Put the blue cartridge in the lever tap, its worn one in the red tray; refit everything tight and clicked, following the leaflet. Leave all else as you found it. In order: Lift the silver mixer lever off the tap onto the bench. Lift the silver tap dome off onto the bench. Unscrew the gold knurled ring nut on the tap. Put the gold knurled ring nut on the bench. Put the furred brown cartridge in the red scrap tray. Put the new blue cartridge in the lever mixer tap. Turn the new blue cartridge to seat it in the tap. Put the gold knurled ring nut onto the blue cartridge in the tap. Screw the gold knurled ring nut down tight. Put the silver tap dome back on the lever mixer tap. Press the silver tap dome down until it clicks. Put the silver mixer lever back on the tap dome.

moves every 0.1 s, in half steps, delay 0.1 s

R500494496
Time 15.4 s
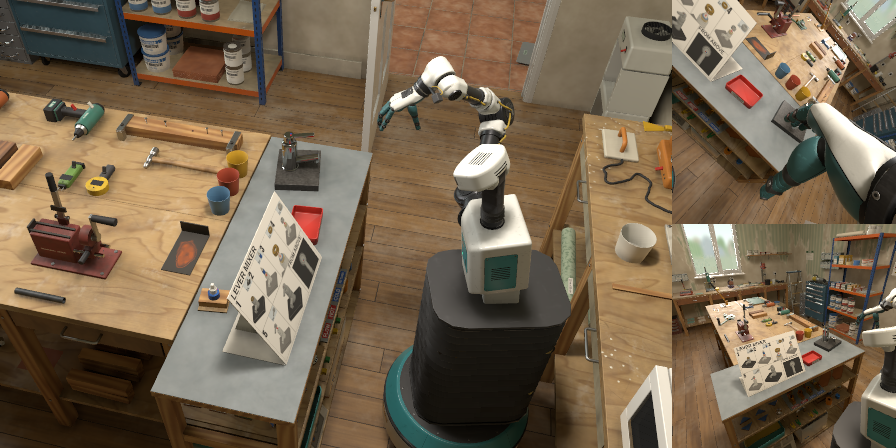C546 R561823657500600500400500498096t515488623i521606624m504606625r487607622l472604602e644825679

R501490497e494504506
R502480496e494496506
R503468498e497482507
R504456495501500502500e503464505
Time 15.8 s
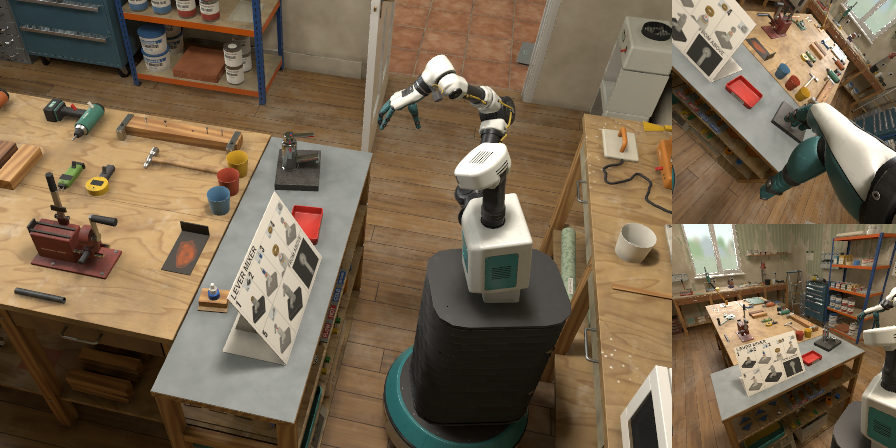C546 R561821657500600500400500498096t515488623i521606624m504606625r487607622l472604602e644824678

R502444496e516442495
R501438494e523426488
R500440496e516430492
R500446496e507444500
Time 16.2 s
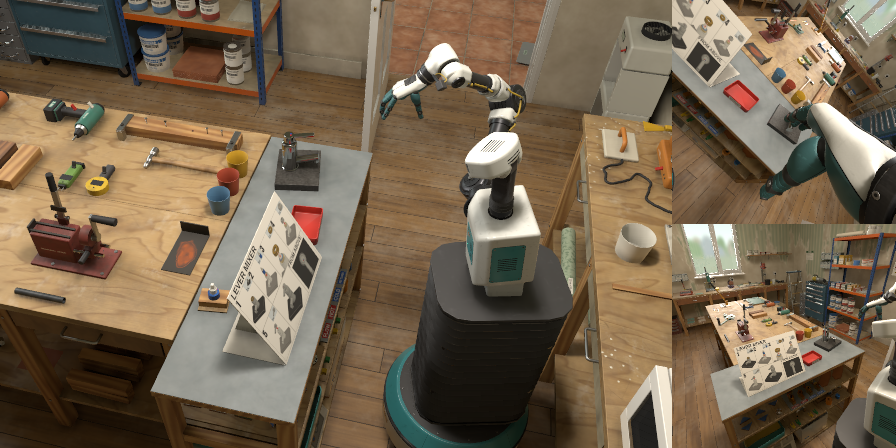C546 R562811657499600500400499498096t515488623i521606624m504606625r487607622l472604602e649810676

R498450497e502452503
R496452498e500454504
R497456495e497462509
R498454497e498460508
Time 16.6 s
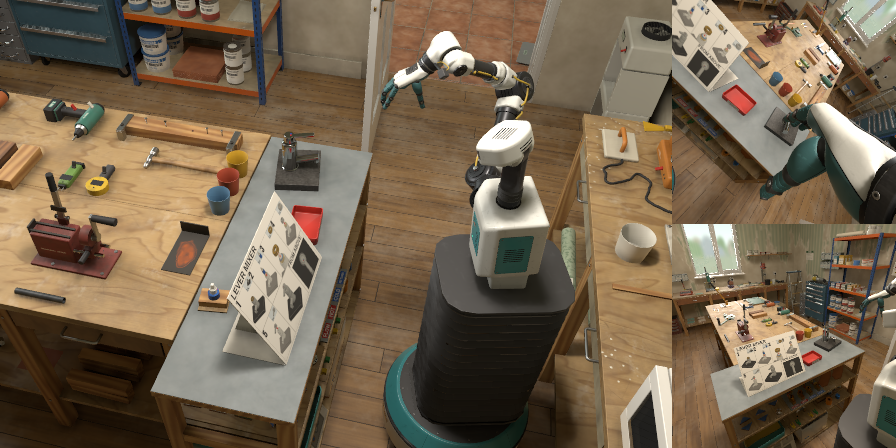C546 R562801657499600500400499498096t515488623i521606624m504606625r487607622l472604602e652797674

R497454495e499456506
R495452496e500456504
R497452495e500454504
R496452498e499456506
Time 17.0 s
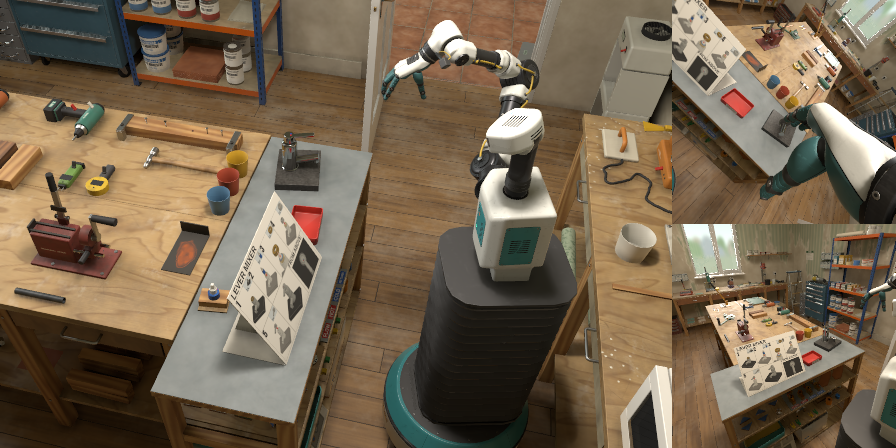C546 R562792657499600500400499498096t515488623i521606624m504606625r487607622l472604602e653787674

R496452498e499456506
R495456496e495462508
R497458495e495464510
R497466495499500498500e485480521
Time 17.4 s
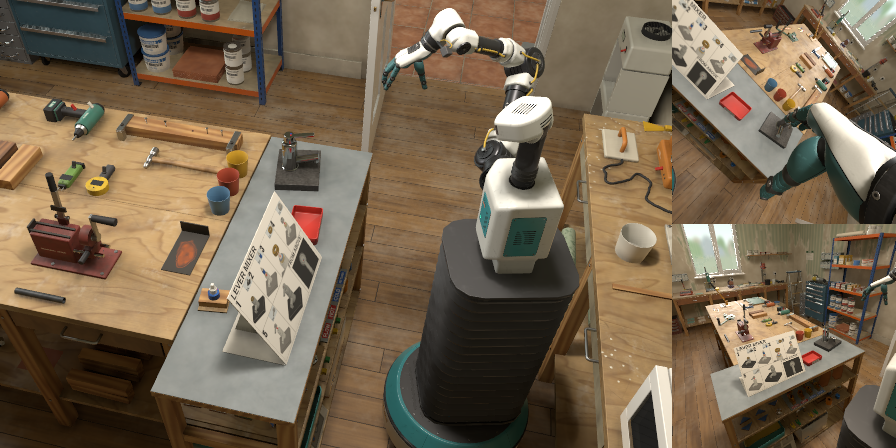C546 R561784657499600500400499498096t515488623i521606624m504606625r487607622l472604602e654776673

R495476496e481496526
hold
hold
hold
